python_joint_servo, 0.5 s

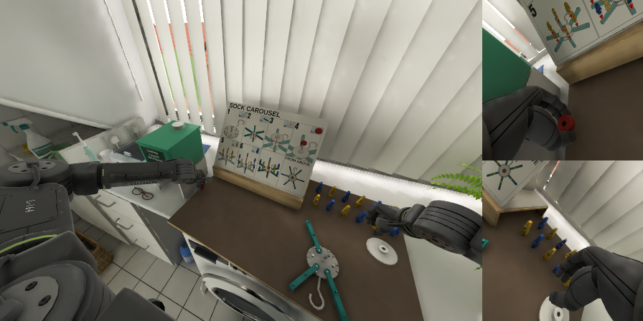R joints 88 62 -97 118 53 -62 62, 521 -219 124, 0 0 -100, 100 9 0, 22, tips 12 22 105, 20 57 105, 6 56 105, -8 34 55, -17 33 50. L joints 83 77 -105 112 41 -58 80, 497 389 54, 0 0 -100, -90 -43 0, 20, tips 13 -23 104, 21 -54 105, 5 -56 105, -8 -34 50, -18 -33 45. Torso joints 781. Base. Head 24 38. Camera 132 36 573, 72 32 -62, 41 -91 0
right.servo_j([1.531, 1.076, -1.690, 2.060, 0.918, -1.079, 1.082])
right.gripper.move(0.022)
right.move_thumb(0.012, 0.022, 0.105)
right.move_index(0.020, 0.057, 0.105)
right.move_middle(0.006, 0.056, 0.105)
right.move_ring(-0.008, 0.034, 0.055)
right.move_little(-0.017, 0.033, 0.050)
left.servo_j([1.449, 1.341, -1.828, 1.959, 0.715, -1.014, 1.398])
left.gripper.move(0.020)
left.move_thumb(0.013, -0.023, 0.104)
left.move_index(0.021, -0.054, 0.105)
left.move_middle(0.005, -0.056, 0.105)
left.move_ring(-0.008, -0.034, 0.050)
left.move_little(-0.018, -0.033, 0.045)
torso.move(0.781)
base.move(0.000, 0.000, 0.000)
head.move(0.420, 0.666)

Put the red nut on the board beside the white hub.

right.servo_j([1.531, 1.076, -1.689, 2.059, 0.919, -1.079, 1.082])
right.move_thumb(0.013, 0.022, 0.105)
right.move_index(0.020, 0.056, 0.105)
right.move_ring(-0.008, 0.034, 0.056)
left.servo_j([1.504, 1.347, -1.771, 2.140, 0.763, -1.147, 1.371])
left.gripper.move(0.005)
left.move_thumb(0.014, -0.037, 0.100)
left.move_index(0.019, -0.047, 0.103)
left.move_middle(0.005, -0.049, 0.102)
left.move_ring(-0.008, -0.035, 0.048)
left.move_little(-0.018, -0.034, 0.043)
